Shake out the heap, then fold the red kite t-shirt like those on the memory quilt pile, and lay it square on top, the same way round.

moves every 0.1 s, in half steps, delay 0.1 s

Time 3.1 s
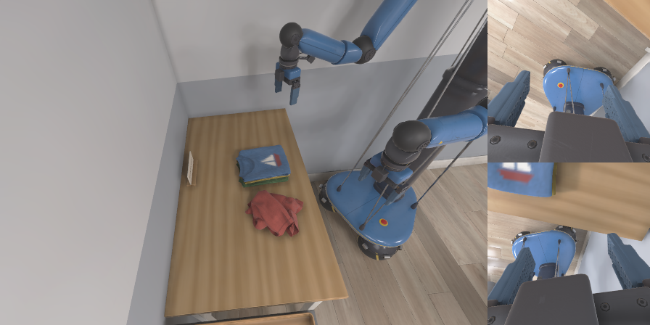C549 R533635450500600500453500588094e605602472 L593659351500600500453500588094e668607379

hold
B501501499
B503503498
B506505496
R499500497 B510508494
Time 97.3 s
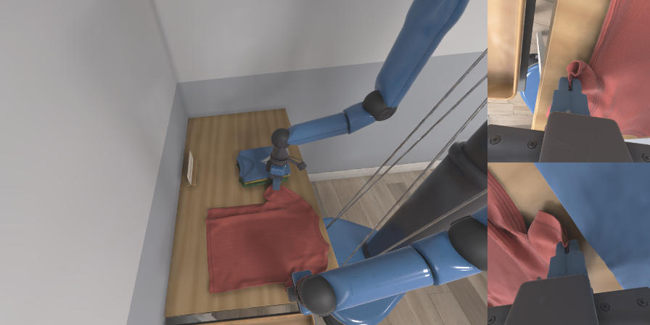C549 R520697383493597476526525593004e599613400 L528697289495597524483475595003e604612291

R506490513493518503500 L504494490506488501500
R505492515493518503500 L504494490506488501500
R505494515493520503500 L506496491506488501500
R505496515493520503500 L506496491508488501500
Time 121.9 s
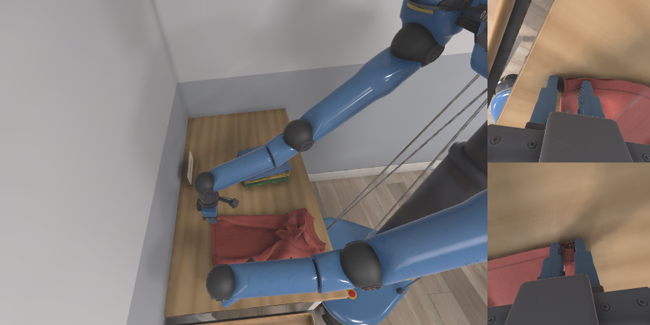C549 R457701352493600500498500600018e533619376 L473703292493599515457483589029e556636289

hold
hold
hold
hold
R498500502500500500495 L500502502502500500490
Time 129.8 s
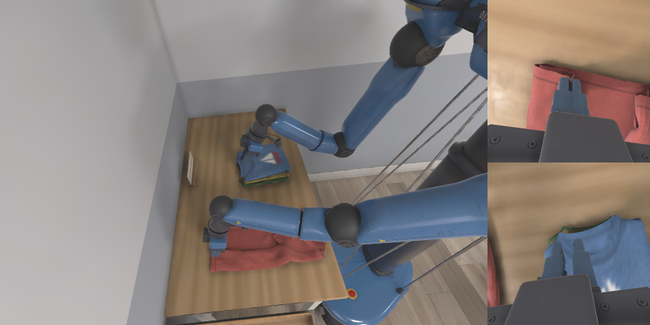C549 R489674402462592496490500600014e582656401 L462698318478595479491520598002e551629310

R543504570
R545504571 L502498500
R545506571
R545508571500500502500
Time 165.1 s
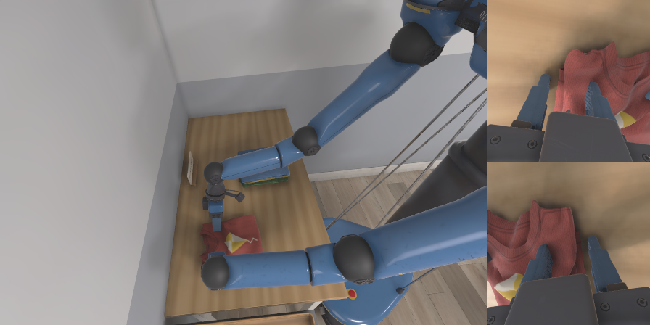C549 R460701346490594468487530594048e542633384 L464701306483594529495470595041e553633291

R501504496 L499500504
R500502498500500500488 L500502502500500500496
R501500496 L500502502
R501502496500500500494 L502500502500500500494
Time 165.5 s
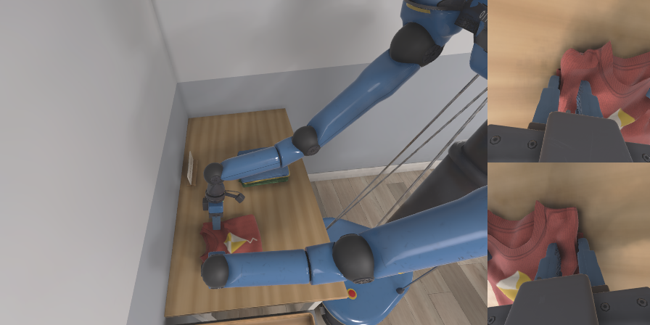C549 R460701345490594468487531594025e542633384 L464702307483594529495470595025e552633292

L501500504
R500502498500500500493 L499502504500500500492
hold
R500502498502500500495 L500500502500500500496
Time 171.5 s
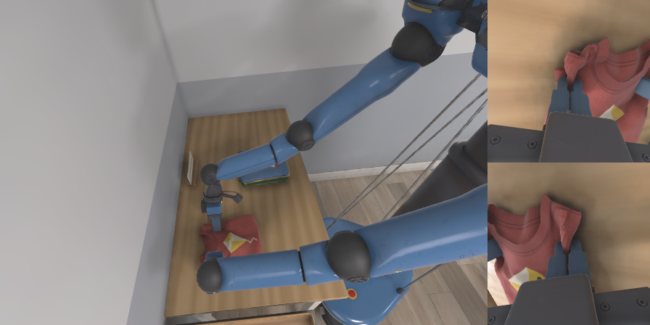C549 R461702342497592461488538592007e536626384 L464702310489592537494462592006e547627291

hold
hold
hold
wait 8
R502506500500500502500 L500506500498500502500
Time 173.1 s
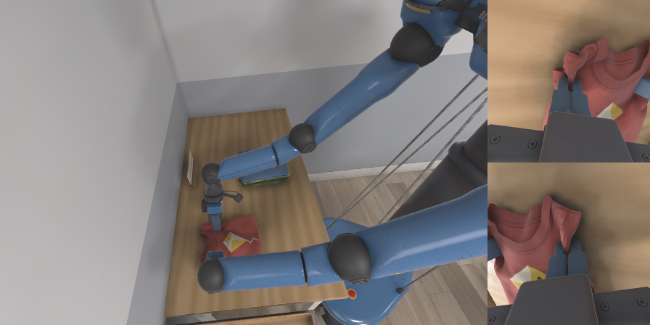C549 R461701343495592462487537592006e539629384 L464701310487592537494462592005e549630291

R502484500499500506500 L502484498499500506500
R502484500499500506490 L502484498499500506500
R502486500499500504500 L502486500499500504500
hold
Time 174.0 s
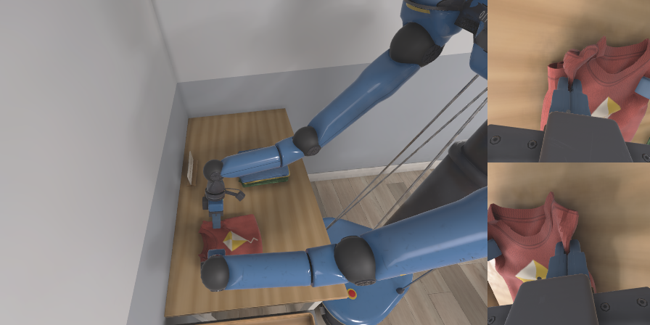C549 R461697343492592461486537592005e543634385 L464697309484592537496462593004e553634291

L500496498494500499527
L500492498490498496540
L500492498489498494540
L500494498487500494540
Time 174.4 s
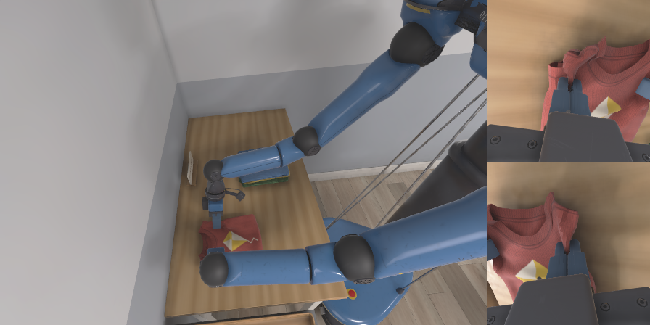C549 R461697343492592461486537592005e543634385 L464696309485593532495467594004e553634292

L498498498487500496540
L500500498485498495538
L500502498483498495500
L500500498483498495500
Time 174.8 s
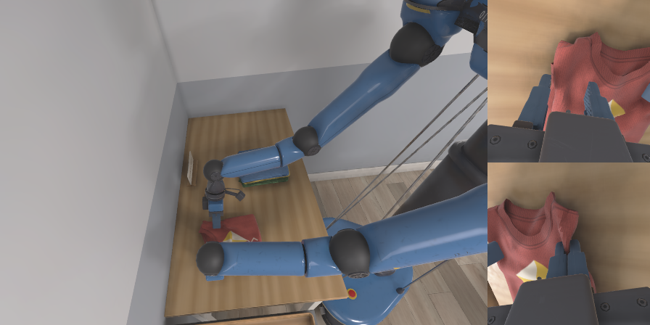C549 R461697343492592461486537592005e543634385 L464696309489597522493477597048e551631294

L500500498485498495500
L500500498485500495500
L500502498490500498500
L500504500
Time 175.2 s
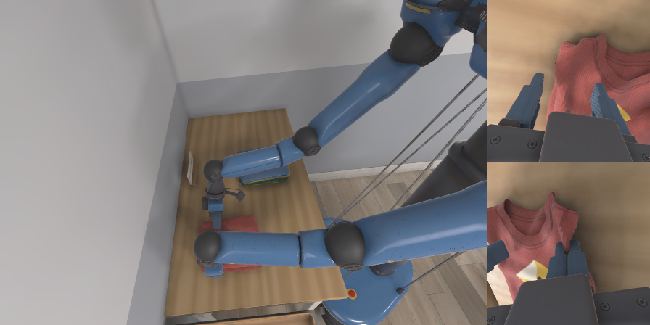C549 R461697343492592461486537592005e543634385 L464696308492599510492489599062e548629297

R502498500 L500508500
L500512500
L500516500
L500518500
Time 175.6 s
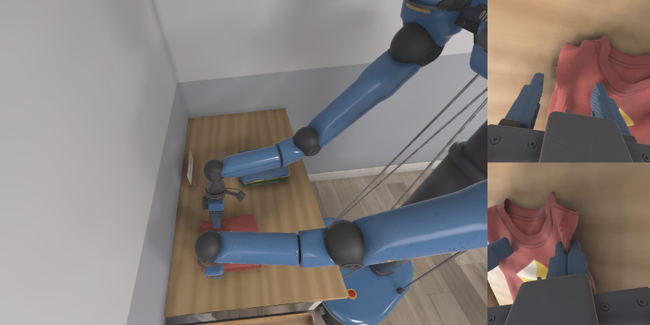C549 R461697343492592461486537592005e543634385 L464699308492599510491489599062e548628297

L500520500
L502520500
L502514500
hold
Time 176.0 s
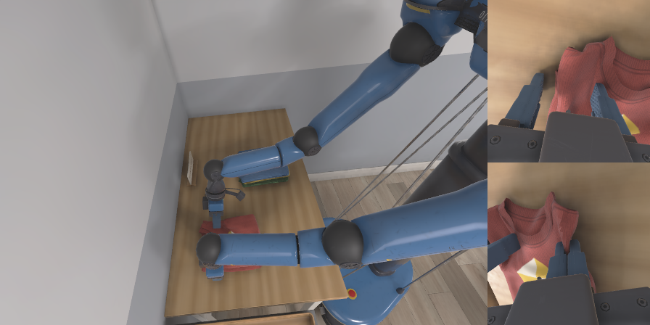C549 R461697343492592461486537592005e543634385 L464703308492599510491489599062e547627297

hold
hold
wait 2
L502504502498500500495
L501506504498500498490
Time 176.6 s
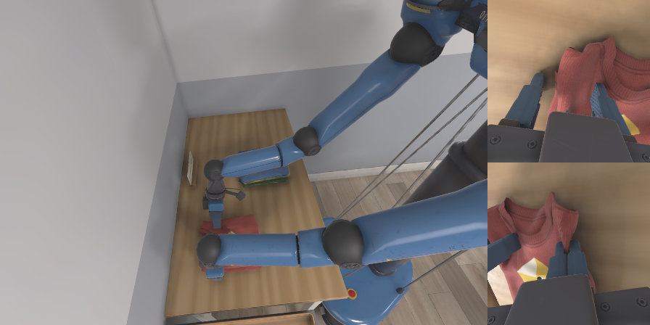C549 R461697343492592461486537592005e543634385 L464703308492599510491489599062e547627297

L501506506498500498500
L501508506498500500486
L501508504
L502508502498500500495
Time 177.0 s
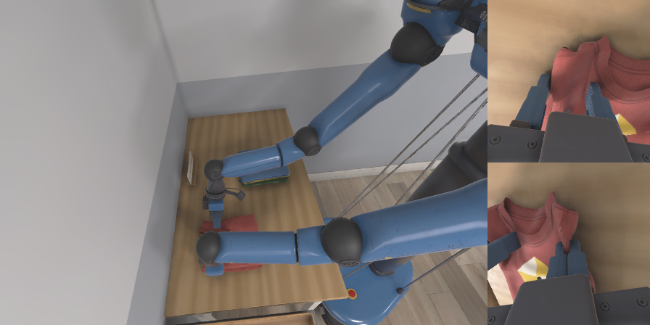C549 R462697343491592461486537592005e543634385 L464703310492599510491489599048e546626298

L501508504500500498500
L502508502500500498496
L501508504500500500500
L501508504500500500495
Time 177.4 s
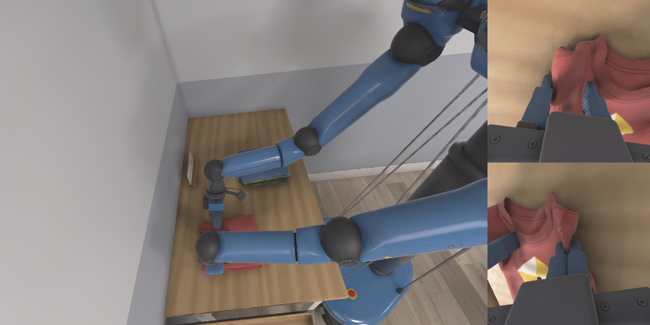C549 R462697343491592461486537592005e543634385 L464703310492599511491488599040e545625298

L501508504502500500500
L502508502502500500496
L501508504502500500500
L501508504502500498496
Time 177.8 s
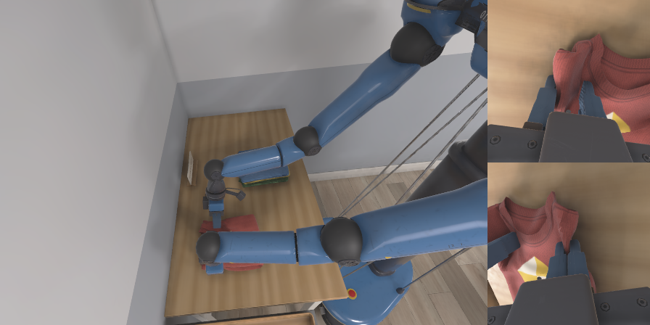C549 R462697343491592461486537592005e543634385 L464703312492599513492486599031e546625298

L501508504502500498500
L502508502502500500500
L502508502
hold
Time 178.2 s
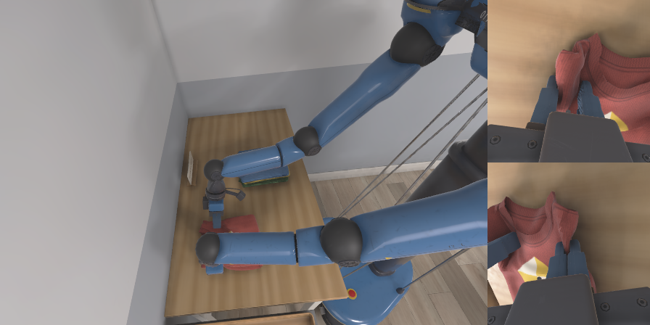C549 R462697343491592461486537592005e543634385 L464703312492598516491484598028e546625298

hold
L501508504506500501494
L503506507510502500490
L503506505512502500500
L503504505512500502490
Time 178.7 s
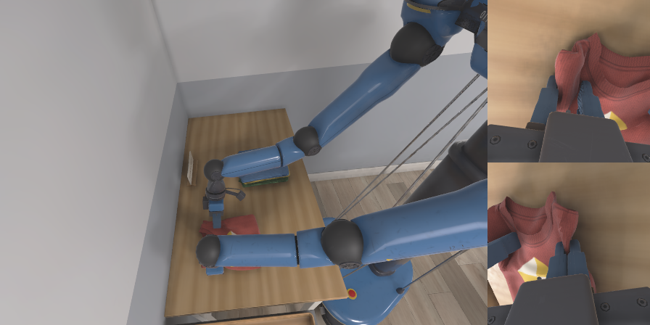C549 R462697343491592461486537592005e543634385 L464703313491598520492480598027e546626297

L504504503512500502491
L502504502512502500491
L502504502510502500495
L502504502510500500495
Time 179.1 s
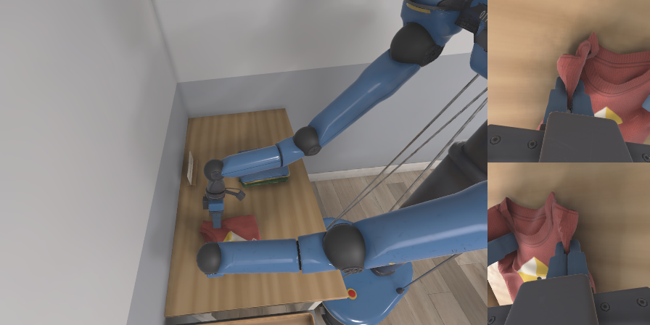C549 R461697343491592461486537592005e543634385 L464702314490595529493470595010e547627295

hold
L502502502502500500500
hold
hold
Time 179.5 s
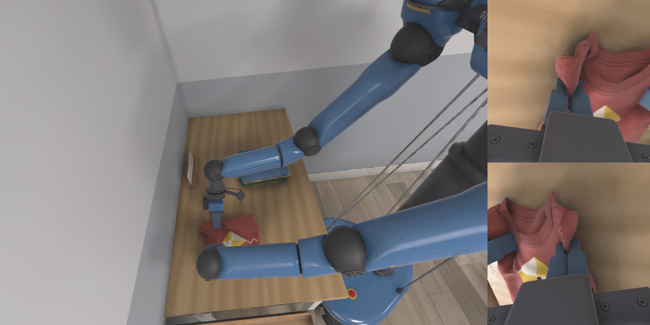C549 R461697343492592461486537592005e543634385 L464702314490594533493466594008e547627294

hold
R500498500500500502500 L502492498501500504500
R500496500501500504500 L504480499501500506500
R502492498501500506500 L504474499503500509500
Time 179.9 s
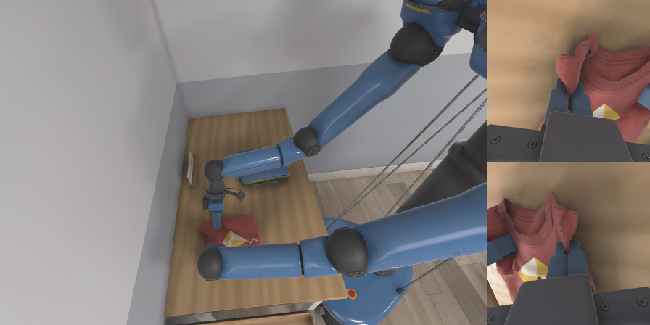C549 R461697343491592461485537592005e544634385 L464701314488593534494466594008e548629294

R502488498499500506500 L504472499502502511500
R504486499499500508500 L506474499502502513500
R504484499498500512500 L504474499502500514500
R504480499498500512500 L506474499500500514500
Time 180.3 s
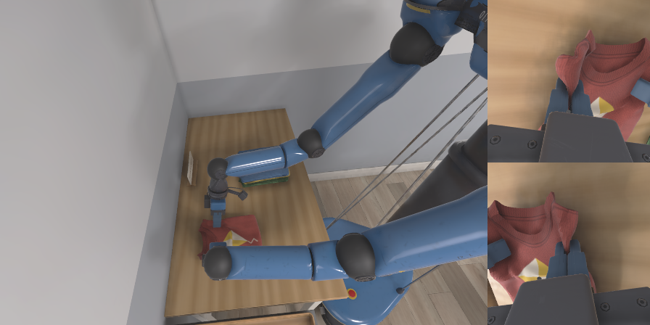C549 R462694342485591461483536592005e547637385 L465695314481592535497464593008e555635293

R506478499498500512500 L508474499500500514500
R509474497500500512500 L508476499502500514500
R509474497500500512500 L508478499502502514500
R506484499 L506486499500502510500
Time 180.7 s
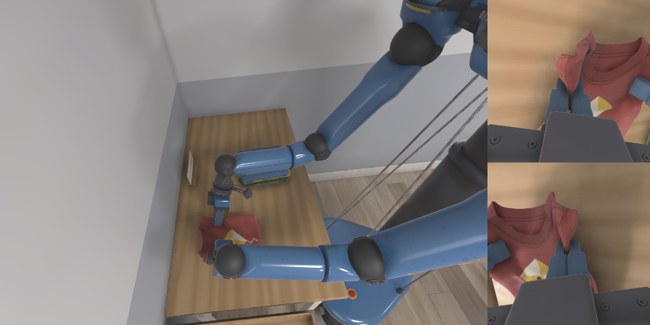C549 R463689342477589461480535591005e553642386 L466690313471589535501464593008e563642293

hold
hold
hold
L500498500
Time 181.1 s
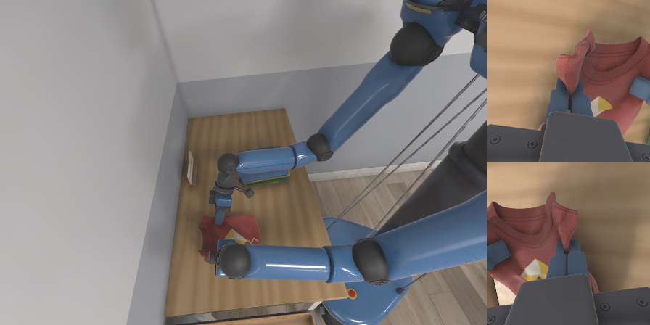C549 R464688342475588460480535591005e555643387 L467689313468588535503464593008e565643293

hold
hold
R500498500
R504492501499500504500 L502492500499500504500
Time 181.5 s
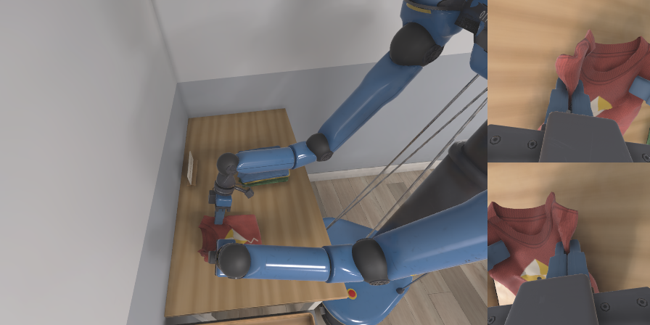C549 R464688342475588460480535591005e555643387 L467688313468588535503464593008e565643293

R508480501498500512500 L508480501498500512500
R514472502497500518500 L514470502499500516500
R518470501499498520500 L518468501499500518500
R520470501499498518500 L518468501499500518500
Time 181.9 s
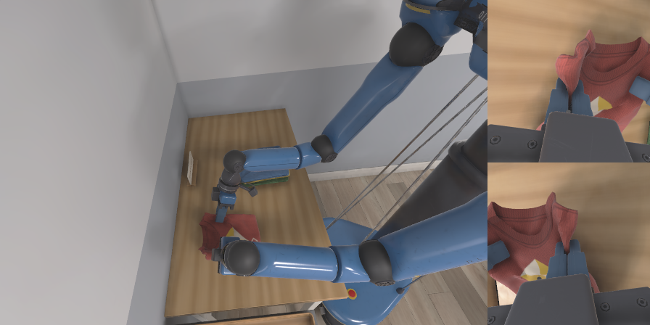C549 R466684342467585459476534591005e560646388 L469684313460585534506465594008e570646293

R518470501497500518500 L518470503499500518500
R518472501497500518500 L518472503499500518500
R520472501499500518500 L520472501499500518500
R522470502499500520500 L522470502497500520500
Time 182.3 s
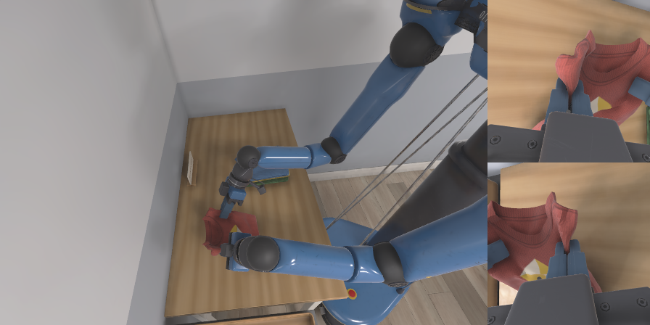C549 R470677343456579458472532590005e569651390 L473677314449579533510468594008e579651294

R524470502497500520500 L524470502497500520500
R526472502497500518500 L526470504499500518500
R528472503499498518500 L526470502499500518500
R520478501500498514500 L522478502500500514500
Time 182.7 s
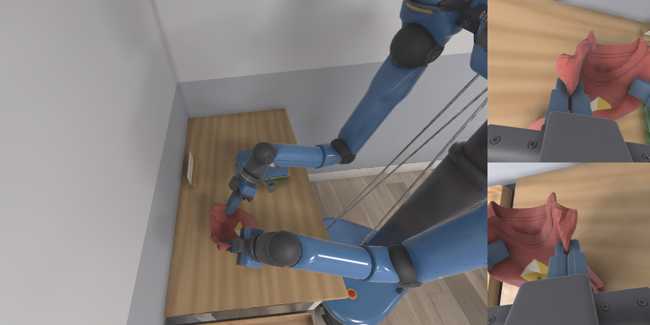C549 R475671343445571457467529590005e578655392 L478671314438572531514471595008e589655294

R510490500
R502498500
R498500500500500500500
hold
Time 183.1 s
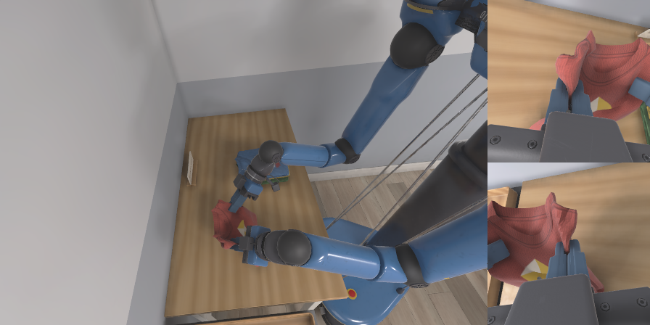C549 R477669344442569456466528590005e583656393 L480669314435569531515472595008e594656294

hold
hold
hold
hold
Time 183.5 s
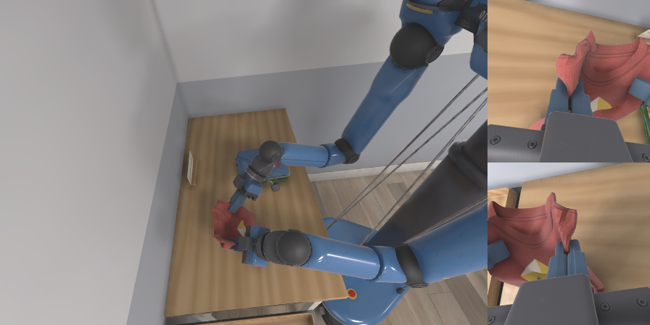C549 R477669343442569456466528590005e582656393 L480669314435569531515472595008e593656294

R504498501492492501500 L502498500508508503500
R506496501484484501500 L506494501515518505500
R506494501479482502500 L508492501519520505500
R508492499479482502500 L508492501519520505500
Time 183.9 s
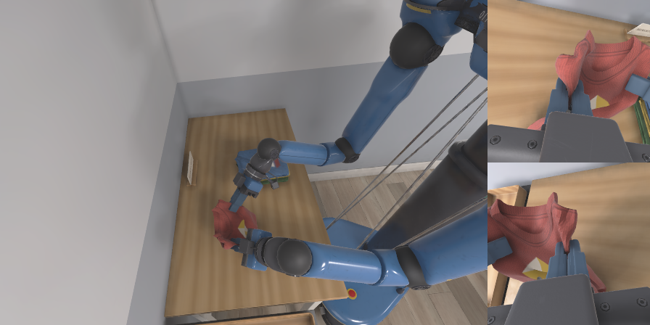C549 R478668343445565447459535584005e583656394 L481668315436565541524466591008e594656293

R508494499480480501500 L506494501519520505500
R508494501480480501500 L506492501519520505500
R508492501479482502500 L508492499519518505500
R508492501482482501500 L508492499519518505500
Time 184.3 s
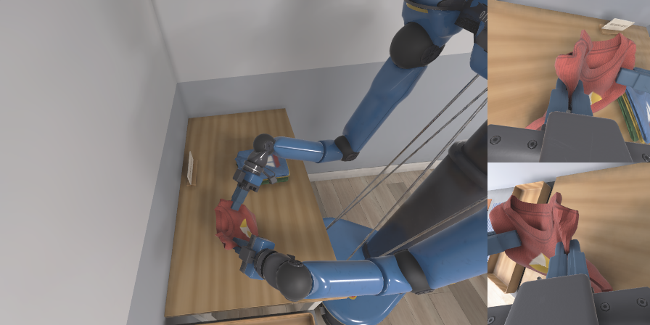C549 R480667344453554430447546571005e583656397 L482667315441555559538454580008e593656290

R504494501488488500500 L504496501511512504500
L502498500504504501500
hold
R502500500
hold
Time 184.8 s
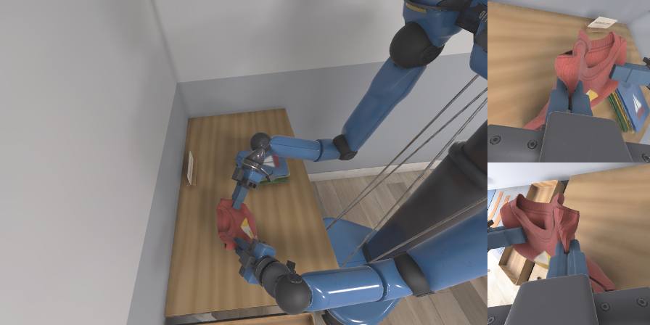C549 R480666344458549424443551564005e582656398 L483666315444549567544450574008e592656289

hold
L500500500
hold
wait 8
R512480502499500504500 L512480500501500504500
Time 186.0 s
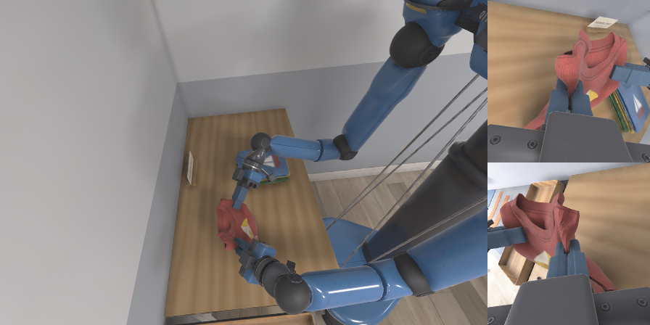C549 R480666344458549424443551564005e582656398 L483666315444549567544450574008e592656289

R524462502499500508500 L524462502501500506500
R530456503499500508500 L530458503499500508500
R530458503499498508500 L530458503501500508500
R528460503499498508500 L530460503501500506500
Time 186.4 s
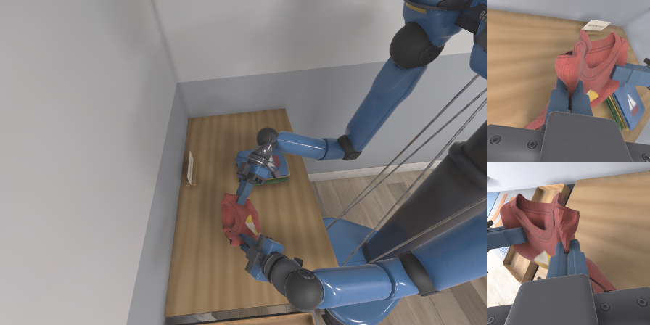C549 R485659344455547424441548564005e586657398 L488659315442547566546452575008e596657290

R528464503499500506500 L528464503501502506500
R528466501499500504500 L528468503501502506500
R528468501499498504500 L528468503
R530468503 L528468503500500502500
